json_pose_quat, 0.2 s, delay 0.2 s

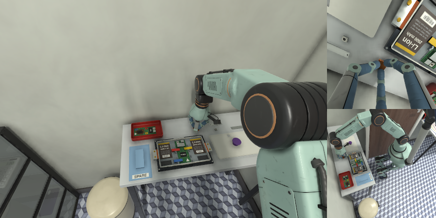R 556 93 821, 0 0 -100, -23 97 0, 14, tips 0 -12 145, 14 6 146, -15 7 146. Base. Camera 69 217 1389, 73 6 -68, 8 -100 0
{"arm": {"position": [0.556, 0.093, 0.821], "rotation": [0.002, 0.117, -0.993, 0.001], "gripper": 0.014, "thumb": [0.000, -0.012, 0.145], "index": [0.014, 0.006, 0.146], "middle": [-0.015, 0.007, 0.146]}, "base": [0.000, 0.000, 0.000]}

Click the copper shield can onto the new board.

{"arm": {"position": [0.507, 0.115, 0.851], "gripper": 0.000, "thumb": [0.000, -0.011, 0.144], "index": [0.005, 0.004, 0.142], "middle": [-0.007, 0.005, 0.142]}}
